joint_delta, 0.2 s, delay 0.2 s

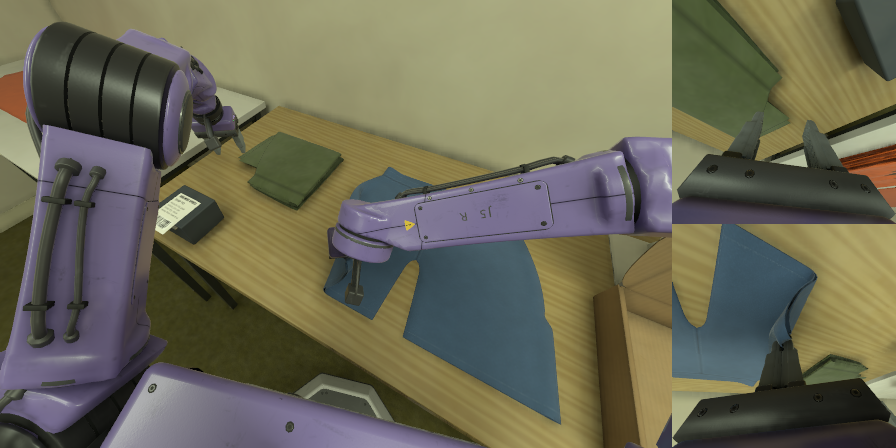R joints 134 12 64 120 77 64 -110, 405 46 103, 41 14 -90, -31 95 0, 4. L joints 136 -6 -33 78 51 -57 -4, 632 420 144, 33 10 -94, -31 95 0, 56. Torso joints 638. Base. Head 12 52. Camera 124 16 547, 60 13 -79, 21 -98 0

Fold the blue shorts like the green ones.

R544610460604487513520499 L500499500501500501500500 B500500500 E499500
